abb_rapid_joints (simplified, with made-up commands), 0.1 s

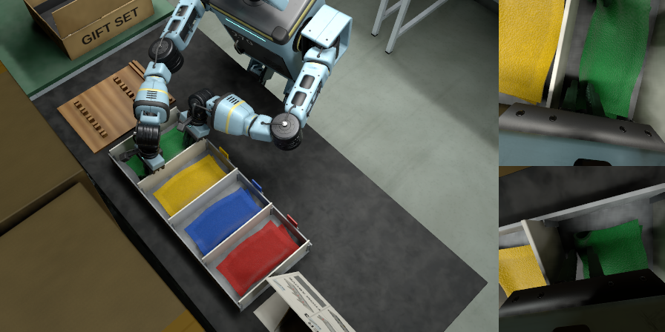R joints 103 -9 -78 29 64 -80 49, 679 -20 22, 19 -4 -98, -19 -98 0, 20. L joints 104 19 -93 104 55 -79 77, 513 11 29, 40 -9 -91, -20 -98 1, 17. Torso joints 426. Base. Camera 1100 751 1479, -39 -31 -87, -61 79 0
T_ROB_R: MoveAbsJ [103.2,-8.7,-77.8,28.8,64.1,-79.5,49.1], v10, fine, tool0;
T_ROB_R: g_MoveTo 20.0;
T_ROB_L: MoveAbsJ [103.5,19.0,-93.2,103.6,54.9,-79.4,77.2], v10, fine, tool0;
T_ROB_L: g_MoveTo 16.9;
Set_torso [426.5];
Set_base [0.0,0.0,0.0];

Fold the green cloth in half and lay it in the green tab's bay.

T_ROB_R: g_MoveTo 19.9;
T_ROB_L: g_MoveTo 20.2;
Set_base [0.0,-0.1,0.0];
